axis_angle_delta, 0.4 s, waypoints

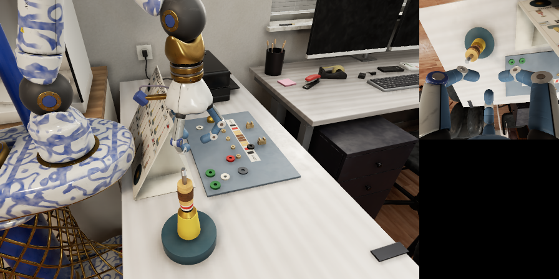R 367 -214 274, 0 0 -100, 60 80 0, 37, tips 0 -27 132, 23 13 132, -23 13 132. Base. Camera 284 -670 607, 21 79 -57, 96 -27 -1

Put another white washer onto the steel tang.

position: 7.2 13.1 -3.2; rotation: 0.10 -0.02 0.99 3.9; gripper: 3.7; thumb: 0.0 0.0 0.0; index: 0.0 0.0 0.0; middle: 0.1 0.0 0.0
base: 0.0 0.0 0.0
